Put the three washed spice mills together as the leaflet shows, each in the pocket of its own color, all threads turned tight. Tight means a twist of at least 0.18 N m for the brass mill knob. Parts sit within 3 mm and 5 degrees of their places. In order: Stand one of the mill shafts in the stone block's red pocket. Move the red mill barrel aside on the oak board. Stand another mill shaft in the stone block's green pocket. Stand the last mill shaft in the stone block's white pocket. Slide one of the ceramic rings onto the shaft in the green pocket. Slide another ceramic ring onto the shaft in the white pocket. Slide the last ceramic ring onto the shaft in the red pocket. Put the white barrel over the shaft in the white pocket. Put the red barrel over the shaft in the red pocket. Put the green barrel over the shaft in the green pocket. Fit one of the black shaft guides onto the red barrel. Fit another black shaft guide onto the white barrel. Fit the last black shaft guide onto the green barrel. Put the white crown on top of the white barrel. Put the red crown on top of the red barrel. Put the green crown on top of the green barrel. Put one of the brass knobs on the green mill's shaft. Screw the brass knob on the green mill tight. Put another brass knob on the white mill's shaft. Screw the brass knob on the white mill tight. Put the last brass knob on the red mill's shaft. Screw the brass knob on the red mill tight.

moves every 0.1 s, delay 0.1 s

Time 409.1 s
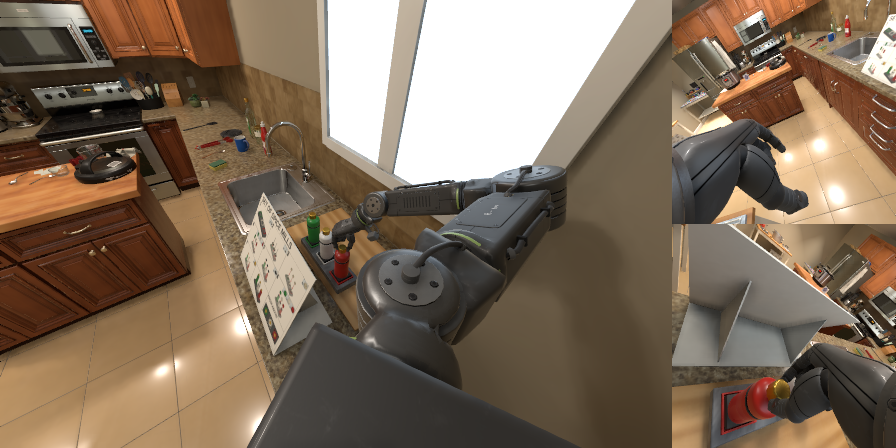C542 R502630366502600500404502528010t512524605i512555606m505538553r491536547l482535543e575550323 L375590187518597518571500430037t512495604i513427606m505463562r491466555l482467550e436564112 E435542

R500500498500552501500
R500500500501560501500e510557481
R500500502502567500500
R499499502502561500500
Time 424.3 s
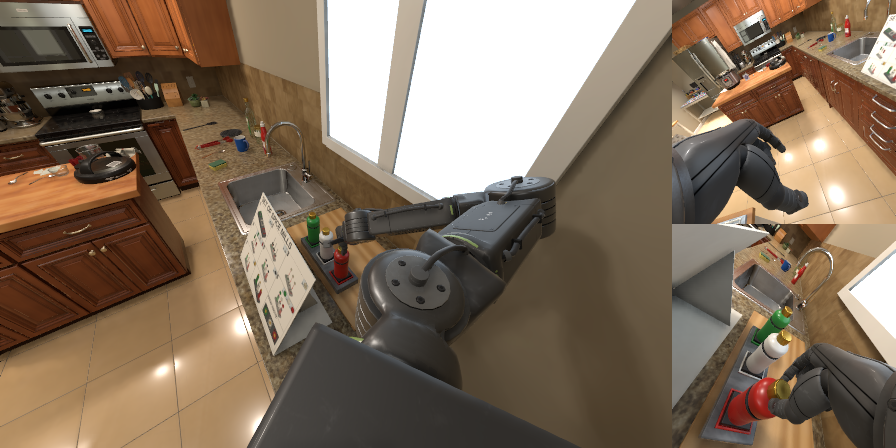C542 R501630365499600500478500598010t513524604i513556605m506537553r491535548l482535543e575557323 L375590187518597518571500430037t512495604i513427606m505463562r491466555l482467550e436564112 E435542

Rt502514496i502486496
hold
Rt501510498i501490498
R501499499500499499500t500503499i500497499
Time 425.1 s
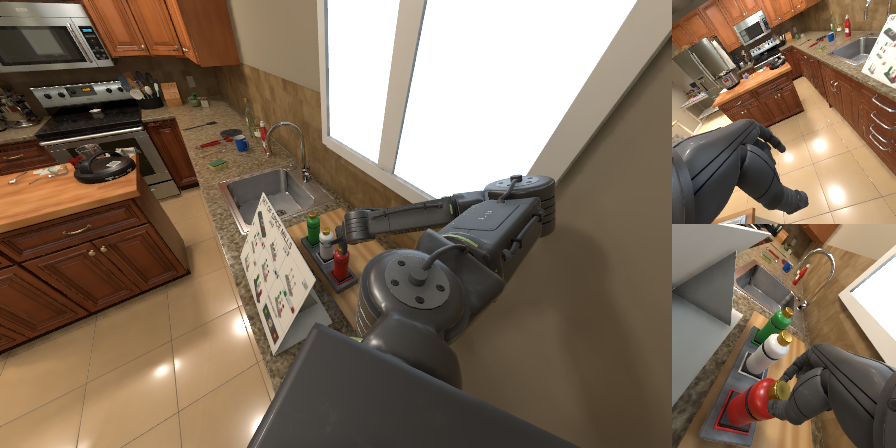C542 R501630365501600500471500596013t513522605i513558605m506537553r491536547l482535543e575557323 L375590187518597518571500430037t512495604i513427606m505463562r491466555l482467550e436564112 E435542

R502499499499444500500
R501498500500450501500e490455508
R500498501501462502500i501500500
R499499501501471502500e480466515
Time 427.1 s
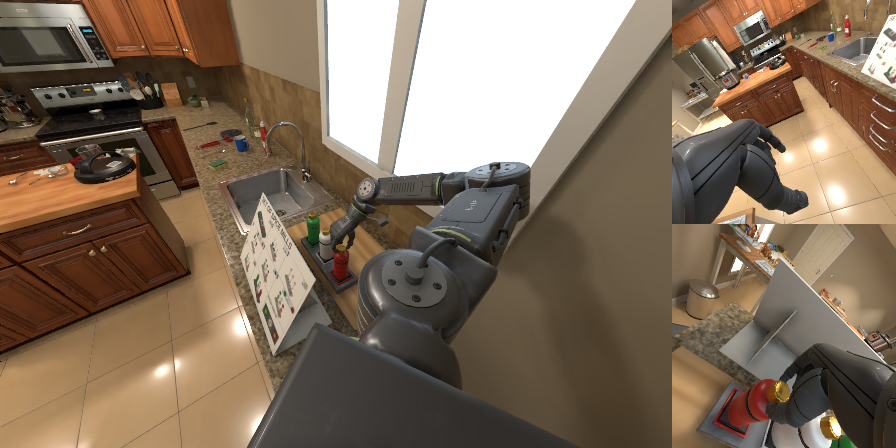C542 R501630366500600500409500458015t513520604i513559605m505536562r492534555l482533549e568554331 L375590187518597518571500430037t512495604i513427606m505463562r491466555l482467550e436564112 E435542

R501500499500504500500t500504500i500494500
R501500499500508500500t500502499i500496499
R501500499500520500500t500508498i501491498m500500499r500500499l500500499
R501500499500534500500t501514496i502486495m500500497r500500497l500500498
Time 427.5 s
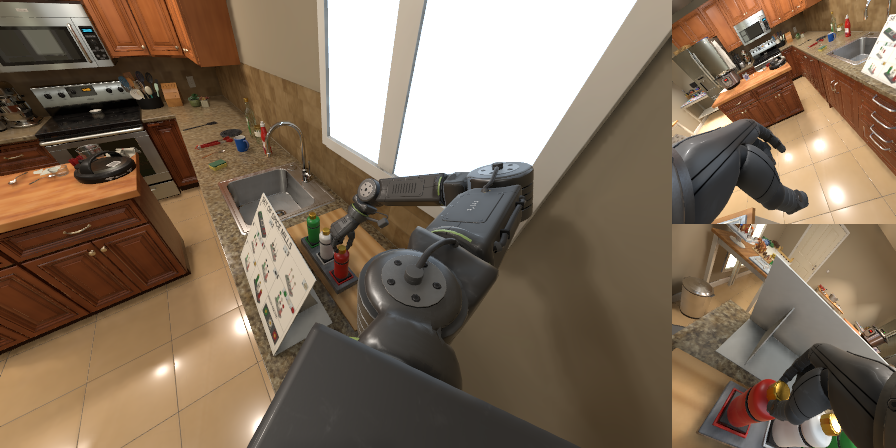C542 R501630365500600500407500464012t512522604i512556606m505536562r492534555l482533550e569554330 L375590187518597518571500430037t512495604i513427606m505463562r491466555l482467550e436564112 E435542

R501500499500549500500t502516496i502485495
R502500500501555500500t503516495i503485495m500500497l501500498
R502499500501548501500m500500497r500500498l501500498
R501499500501537502500i502485495r500500498
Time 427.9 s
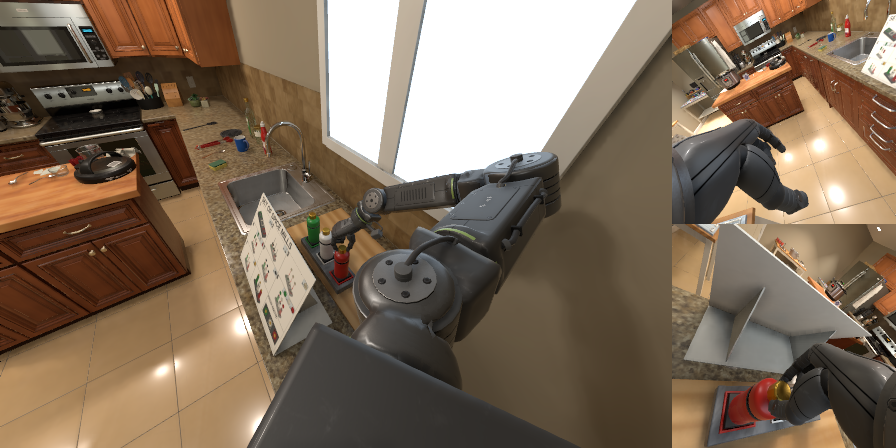C542 R502630366502600500401502514010t512524604i514555605m505537559r492534553l483533548e573548326 L375590187518597518571500430037t512495604i513427606m505463562r491466555l482467550e436564112 E435542

R500499499500527502500t503515496m500500497r500500498l500500498e479457511
R499499497499522501500e489477505
R499499497499520501500m500500498r500500498l500500498
R500499498500520501500m500500498r500500498
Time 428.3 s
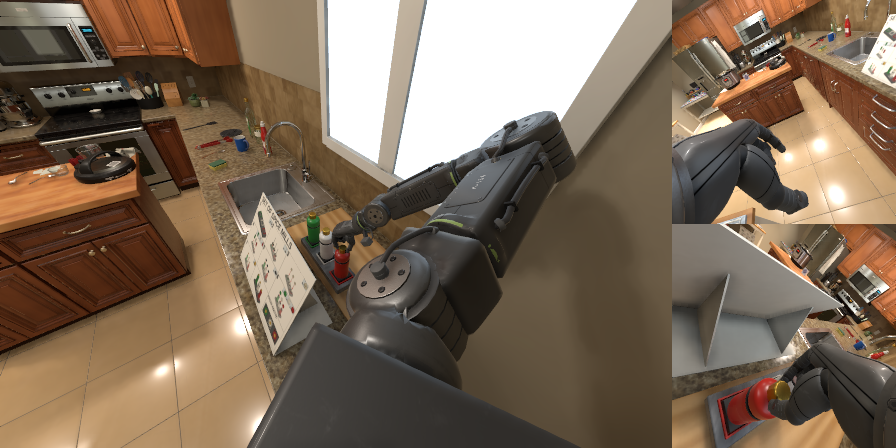C542 R502630365501600500410501544010t512523604i513555605m505537555r492533550l482533546e568535328 L375590187518597518571500430037t512495604i513427606m505463562r491466555l482467550e436564112 E435542

R502500499500528500500e524539481
R502500500500542500500
R501500501500556500500t504516495m500501499r500501499l500501499
R500499502501565500500
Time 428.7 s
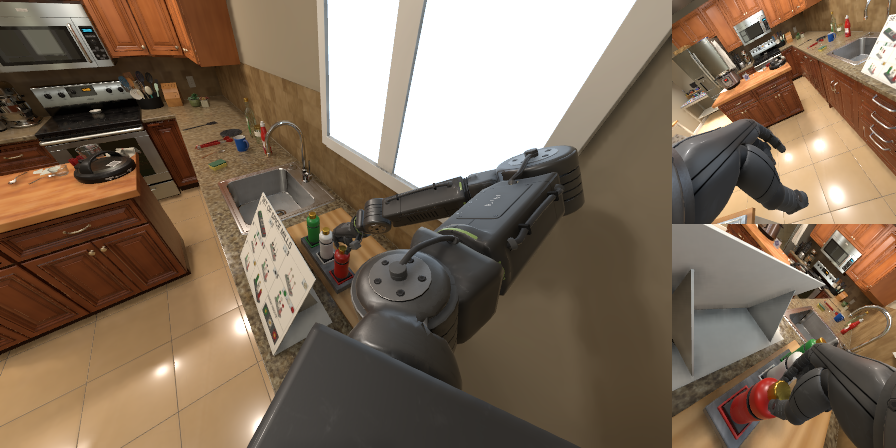C542 R502630365501600499429502571010t512524604i513555605m505537554r492533549l482533544e575545322 L375590187518597518571500430037t512495604i513427606m505463562r491466555l482467550e436564112 E435542

R499499502502557500500
R500499502502538500500
R500499501t502516495r499501499l500501499
hold
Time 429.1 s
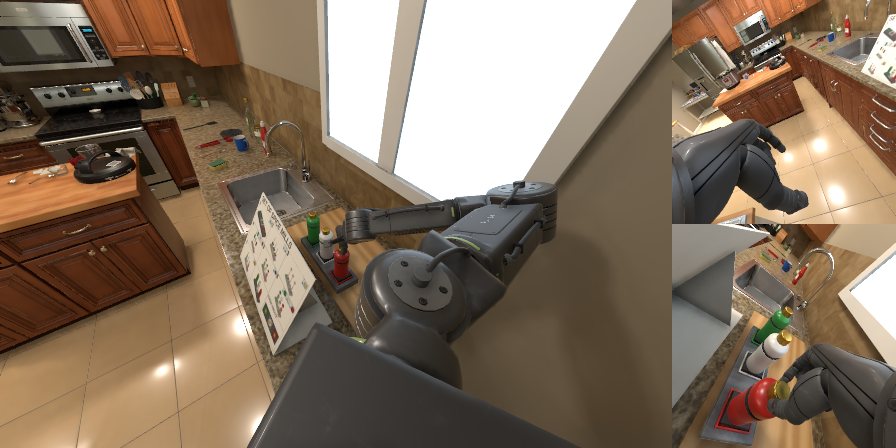C542 R502630365500600500478500598010t513523604i513555605m505538553r492534548l482534544e576559322 L375590187518597518571500430037t512495604i513427606m505463562r491466555l482467550e436564112 E435542

hold
hold
hold
hold
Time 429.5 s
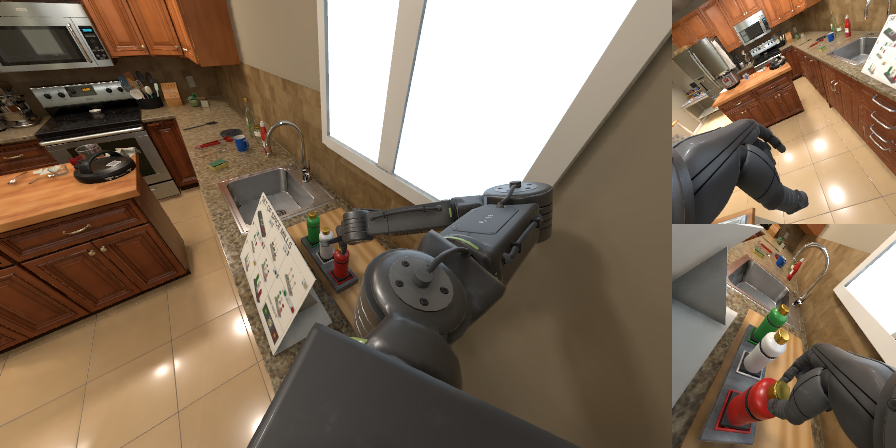C542 R501630365500600500481500598010t513523604i513555605m505538553r491535547l482535543e575559323 L375590187518597518571500430037t512495604i513427606m505463562r491466555l482467550e436564112 E435542

R501499499500499500500t502512497i502489497r500501500
R501499499500496500500t501504499i501496499
R501499499500483500500t500499500i500501500r500499500e507496491
R501499499499468500500t500499500i500501500r500499500
R501500499499452500500t500498500i500501500
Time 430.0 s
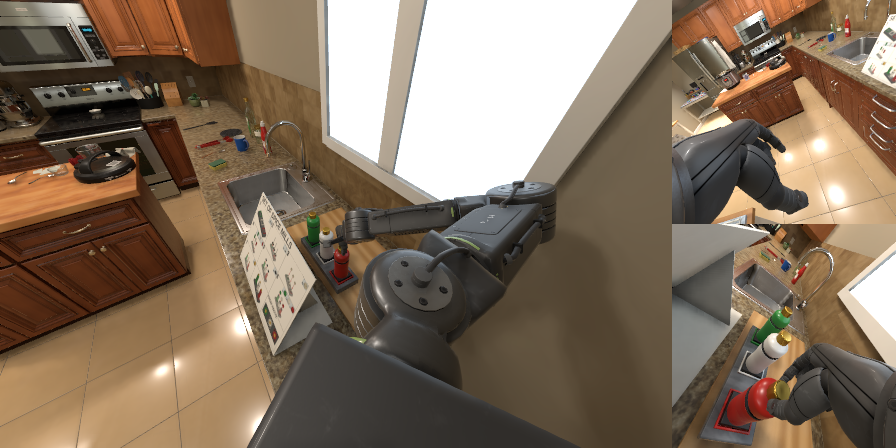C542 R501630365500600500472500596012t514522604i513557605m505538553r491535547l482535543e576559322 L375590187518597518571500430037t512495604i513427606m505463562r491466555l482467550e436564112 E435542

R502499499500444500500t500497500i500501500
R501499500501450501500t500497500i500501500
R500498501501461502500e485456514
R499499501500471502500i500501499e480464517
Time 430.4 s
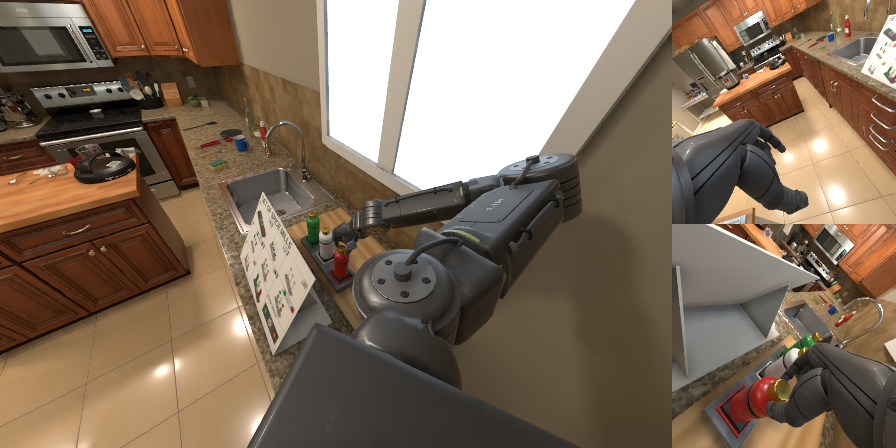C542 R502630365501600499426501567016t513520604i512559606m505538553r491535547l482535543e576547322 L375590187518597518571500430037t512495604i513427606m505463562r491466555l482467550e436564112 E435542

R500499500500476501500e478467517
R501500501501478500500
R501499501501479500500e493495506
R501500502501473500500i500499500
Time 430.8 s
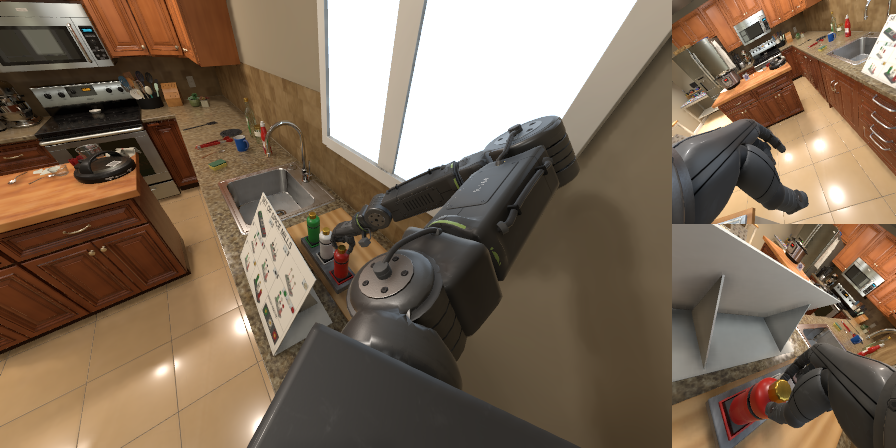C542 R502630365501600499410501544017t513519604i512560605m505538553r491535547l482535543e570536327 L375590187518597518571500430037t512495604i513427606m505463562r491466555l482467550e436564112 E435542

R501499500500462501500e515544493
R500499498500449501500m500499502r500500501l500500501
R499499497499440502500
R498498498500440502500i500499501r500500501
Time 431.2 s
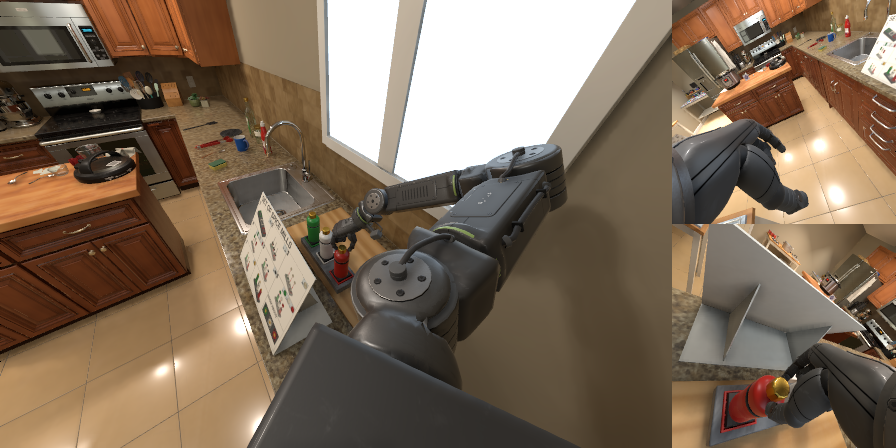C542 R502630366502600500400502504017t513519604i512560605m505537554r491535548l482535543e572545326 L375589187518597518571500430037t512495604i513427606m505463562r491466555l482467550e436564112 E435542

R498498499500457502500m500500501r500500501l500500501
R499498500500476501500
Rt499500500m500500503r500500503l501498502
Ri500501500m500500505r500500503l500499502
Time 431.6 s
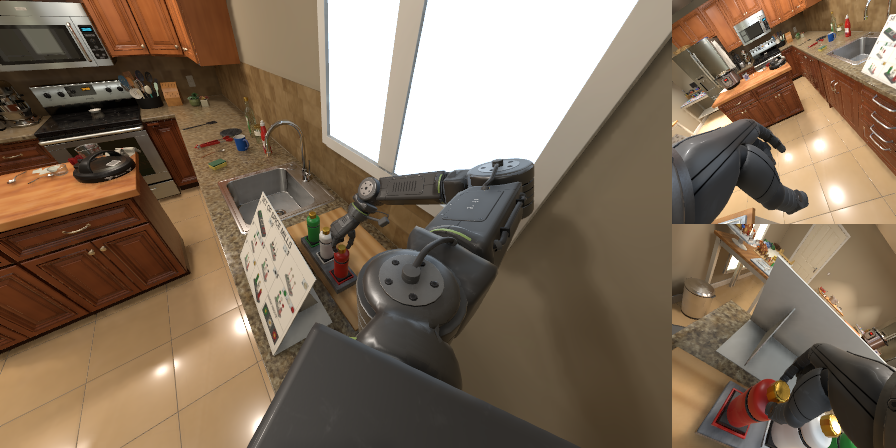C542 R501629365499600500409499460017t513519604i512559606m505537555r491535549l481535544e569553330 L375589187518597518571500430037t512495604i513427606m505463562r491466555l482467550e436564112 E435542

Rl501498503
Rt500501500i501497499m500500505r500499505l501499505
R501500499500501499500t500505500i500493499
R500501499500502499500i500494500
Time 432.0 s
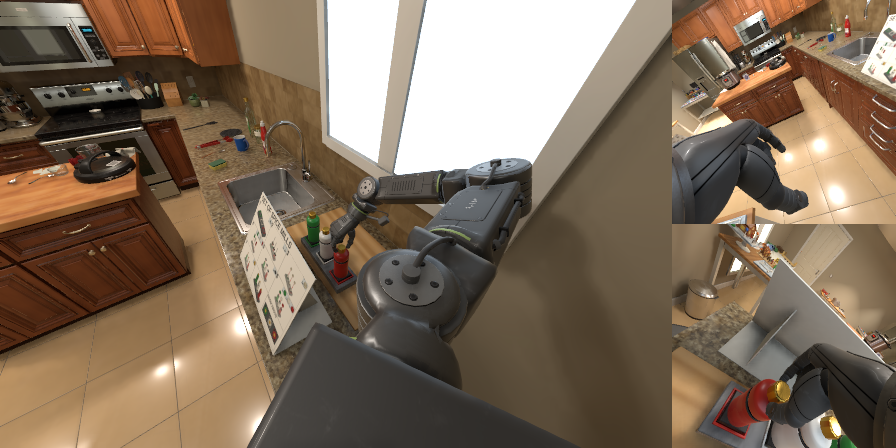C542 R501629365500600500409500458016t513519604i513559605m505536561r492534554l482532549e568553331 L375589187518597518571500430037t512495604i513427606m505463562r491466555l482467550e436564112 E435542

R500500499500504499500t500504500i500501500
R501500499500505500500t500503499i501496499l500501500
R501500499500515500500t501508498i502490497m500500498r500500498l500500498
R501500499500528500500t501514496i502484495m500500497
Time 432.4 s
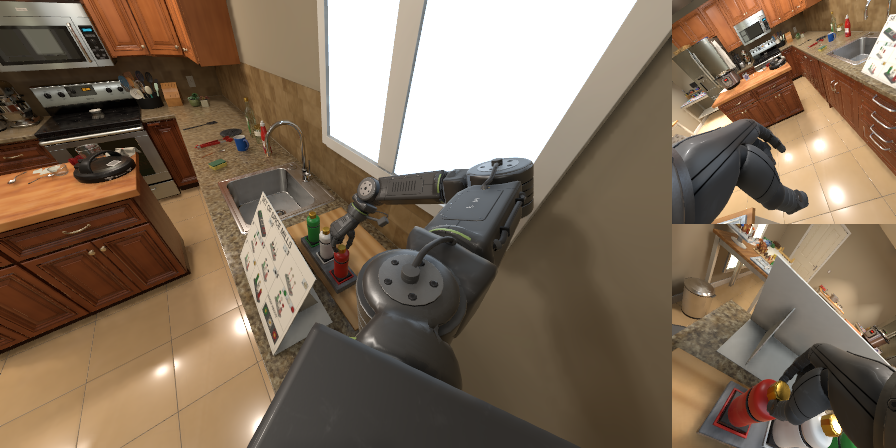C542 R501629365501600500407500462012t513522604i513557605m505536562r492533556l482533550e568553331 L375589187518597518571500430037t512495604i513427606m505463562r491466555l482467550e436564112 E435542

R501500499500543500500r500500497l501500498
R502500500501555500500t502514496i502485496m500500497l501500498
R502499500501552500500i502486496m500500497r500500498
R501499499501541501500r500500498l500500498
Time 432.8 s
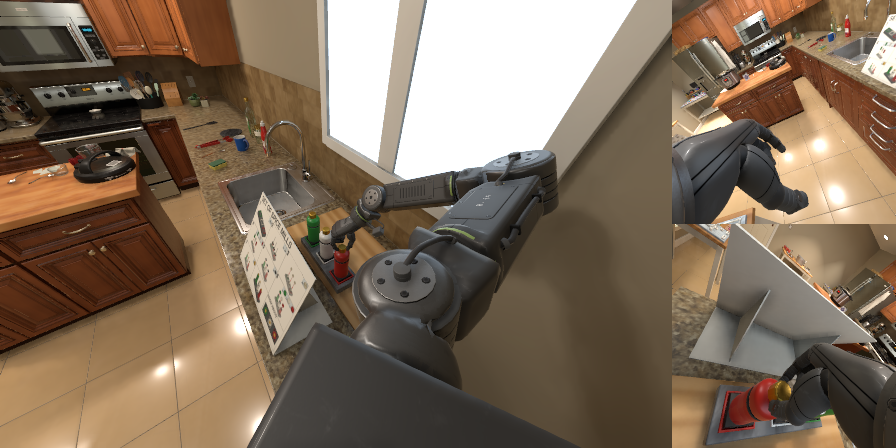C542 R502630366502600500400502508010t511523604i513555605m505536559r492533553l483533548e572548327 L375589187518597518571500430037t512495604i513427606m505463562r491466555l482467550e436564112 E435542

R501499500501530501500t504514496m500500497r500500498l500500498e482459509
R499500498500522501500e485471508
R499500497499520501500m500500497r500500498l500501498
R499500497499519502500t503511497i501489497r500500498
